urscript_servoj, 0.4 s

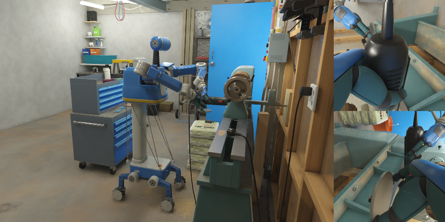R joints 93 100 -113 119 -25 15 54, 550 -294 973, 71 0 -71, -1 100 0, 64, tips 15 -6 124, 15 101 125, 6 45 63. L joints 91 47 -90 118 36 -42 13, 562 -58 987, 73 4 -68, 0 100 5, 38, tips 25 -25 123, 19 -76 126, 9 -79 125. Torso joints 585. Base. Camera 837 -1998 1373, -31 92 -24, 95 32 1
servoj([1.6247, 1.7462, -1.9727, 2.0738, -0.4438, 0.2619, 0.9408]) # right
rq_move(85) # right
set_thumb([0.015, -0.006, 0.124]) # right
set_index([0.015, 0.101, 0.125]) # right
set_middle([0.006, 0.045, 0.063]) # right
servoj([1.5962, 0.8264, -1.5680, 2.0589, 0.6251, -0.7408, 0.2273]) # left
rq_move(155) # left
set_thumb([0.025, -0.025, 0.123]) # left
set_index([0.019, -0.076, 0.126]) # left
set_middle([0.009, -0.079, 0.125]) # left
set_torso([0.585])
set_base([0.000, 0.000, 0.0000])

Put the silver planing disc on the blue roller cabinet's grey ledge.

servoj([1.6134, 1.7587, -1.9624, 2.0867, -0.4306, 0.2571, 0.9217]) # right
rq_move(125) # right
set_thumb([0.016, 0.025, 0.125]) # right
set_index([0.016, 0.072, 0.128]) # right
servoj([1.6550, 0.7776, -1.6324, 1.8321, 0.7227, -0.5750, 0.1178]) # left
rq_move(195) # left
set_thumb([0.021, -0.063, 0.106]) # left
set_index([0.020, -0.064, 0.125]) # left
set_middle([0.004, -0.061, 0.120]) # left
set_torso([0.586])
set_base([0.000, 0.000, -0.0002])
